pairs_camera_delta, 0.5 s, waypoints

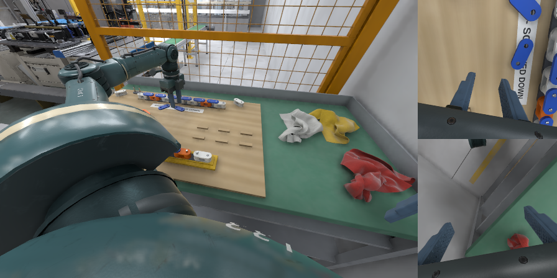R 366 167 230, 0 72 69, -64 -53 55, 110. L -154 -171 700, 0 73 69, 47 -61 64, 38. Base. Head 50 44. Camera 457, 0 -72 -69

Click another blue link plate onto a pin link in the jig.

R: position x=+0 y=+0 z=+0 rotation rx=+0.0 ry=+0.0 rz=+0.0 | L: position x=-6 y=-40 z=+63 rotation rx=+0.8 ry=+2.6 rz=+3.4 | base forward=+0 left=+0 turn_left=+0.0
